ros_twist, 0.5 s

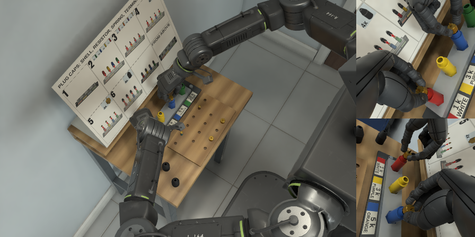R 533 -29 88, 0 0 -100, 47 88 0, 8, tips 12 27 105, 21 49 106, 6 48 105, -9 35 51, -18 34 46. L 531 91 87, 0 0 -100, -87 50 0, 8, tips 13 -28 104, 20 -48 105, 5 -49 105, -9 -34 51, -18 -34 46. Base. Camera 187 399 1189, 24 -32 -92, -83 -56 -2

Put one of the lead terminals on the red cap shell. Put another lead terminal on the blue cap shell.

right_twist: {linear: {x: 0.000, y: 0.001, z: -0.001}, angular: {x: -0.01, y: 0.00, z: -0.96}}
right_gripper: {position: 0.000}
right_thumb: {thumb_x: 0.000, thumb_y: 0.000, thumb_z: 0.000}
right_index: {index_x: 0.000, index_y: 0.000, index_z: 0.000}
right_middle: {middle_x: 0.000, middle_y: 0.000, middle_z: 0.000}
right_ring: {ring_x: 0.000, ring_y: 0.000, ring_z: 0.000}
right_little: {little_x: 0.000, little_y: 0.000, little_z: 0.000}
left_twist: {linear: {x: 0.000, y: 0.001, z: 0.000}, angular: {x: 0.01, y: 0.01, z: -1.23}}
left_gripper: {position: 0.000}
left_thumb: {thumb_x: -0.002, thumb_y: 0.001, thumb_z: 0.001}
left_index: {index_x: 0.000, index_y: 0.000, index_z: 0.000}
left_middle: {middle_x: 0.000, middle_y: 0.000, middle_z: 0.000}
left_ring: {ring_x: 0.000, ring_y: 0.000, ring_z: 0.000}
left_little: {little_x: 0.000, little_y: 0.000, little_z: 0.000}
cmd_vel: {linear: {x: 0.000, y: 0.000}, angular: {z: 0.000}}
